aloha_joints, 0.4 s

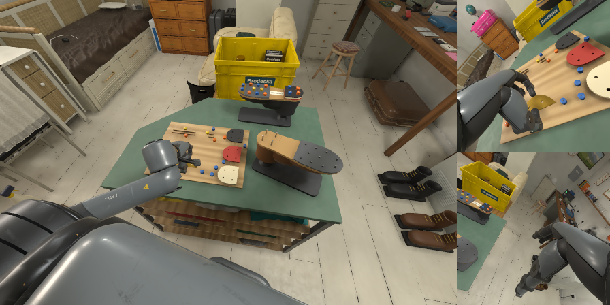R joints 62 90 -13 111 92 -100 38, 505 -335 1282, 0 0 -100, 100 0 0, 96, tips 17 -13 122, 29 106 123, 6 107 125, -18 107 121. L joints -22 57 -18 139 5 -73 69, 409 308 814, 1 0 -100, -93 -37 -1, 15, tips 17 -24 108, 26 -67 110, 6 -44 66, -13 -41 59. Torso joints 617. Base. Head 21 53. Camera 119 27 1364, 57 22 -79, 36 -93 0
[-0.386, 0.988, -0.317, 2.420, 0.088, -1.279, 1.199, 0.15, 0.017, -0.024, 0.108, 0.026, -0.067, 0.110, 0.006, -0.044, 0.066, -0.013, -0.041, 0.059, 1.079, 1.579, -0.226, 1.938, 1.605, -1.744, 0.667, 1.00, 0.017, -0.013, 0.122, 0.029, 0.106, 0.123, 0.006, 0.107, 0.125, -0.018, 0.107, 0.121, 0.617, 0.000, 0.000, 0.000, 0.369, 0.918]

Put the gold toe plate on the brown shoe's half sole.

[-0.240, 0.921, -0.334, 2.507, 0.209, -1.383, 0.956, 0.00, 0.018, -0.026, 0.106, 0.026, -0.062, 0.108, 0.006, -0.044, 0.065, -0.013, -0.042, 0.058, 1.075, 1.582, -0.223, 1.938, 1.607, -1.742, 0.666, 1.00, 0.017, -0.013, 0.122, 0.029, 0.106, 0.124, 0.006, 0.107, 0.125, -0.018, 0.107, 0.121, 0.617, 0.000, 0.000, 0.000, 0.368, 0.918]
